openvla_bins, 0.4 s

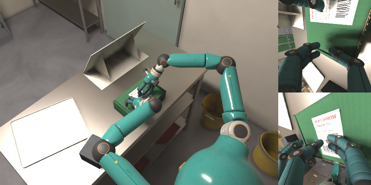R 12 12 1332, -49 74 46, 68 -1 73, 8, tips 0 -11 146, 12 14 148, -12 15 148. L -45 76 1281, -48 8 87, 54 81 22, 18, tips 0 17 145, 12 -18 146, -12 -18 146. Base. Camera 1158, 0 -61 -79

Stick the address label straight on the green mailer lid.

128 143 116 128 128 128 32 128 128 128 128 125 127 128 124 128 128 129 128 128 128 128 45 128 128 128 128 128 128 128 128 128 128 128 128
